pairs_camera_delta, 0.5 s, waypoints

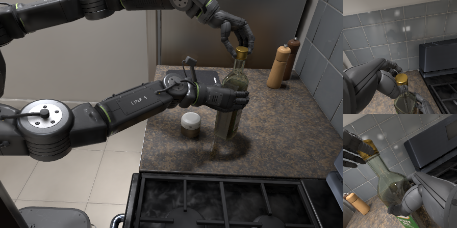R 178 -65 745, 55 -19 81, 80 38 -46, 55, tips 14 7 104, 19 74 105, 5 74 105, -9 74 102, -22 74 92. L 175 -158 669, 25 96 10, -96 25 -7, 24, tips 14 -23 104, 22 -60 105, 3 -60 105, -10 -55 102, -24 -57 91. Camera 570, 2 -78 -62

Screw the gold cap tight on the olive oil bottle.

R: position x=+1 y=+4 z=+3 rotation rx=+0.5 ry=-0.2 rz=+0.5 grip=-14 thumb thumb_x=+0 thumb_y=+47 thumb_z=-16 index index_x=-2 index_y=-27 index_z=-5 middle middle_x=-2 middle_y=-15 middle_z=-3 ring ring_x=+0 ring_y=-8 ring_z=+0 little little_x=+0 little_y=-1 little_z=+0 | L: position x=+4 y=-2 z=+1 rotation rx=-1.7 ry=+13.3 rz=+8.4 grip=-15 thumb thumb_x=+4 thumb_y=-38 thumb_z=-20 index index_x=-5 index_y=+26 index_z=-10 middle middle_x=+1 middle_y=+13 middle_z=-4 little little_x=+0 little_y=+0 little_z=+0
